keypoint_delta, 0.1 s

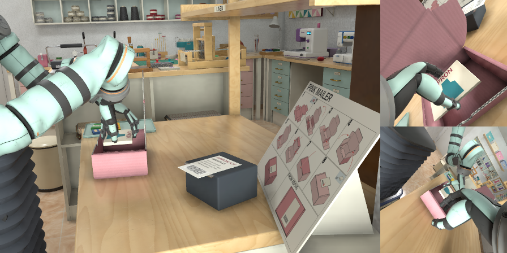R -178 220 782, 5 99 11, -32 -9 94, 34, tips 13 16 105, 17 63 105, 3 63 105. L -206 278 978, 0 100 0, -99 0 -12, 70, tips 13 2 105, 17 -80 105, 3 -81 105. Base. Camera 1142, -1 26 97, 100 3 0

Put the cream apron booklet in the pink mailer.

R500500500501501496499500505t500500500i500500500m500500500 L501537500514500503485500499t500483501i500511501m500507500 B500500500
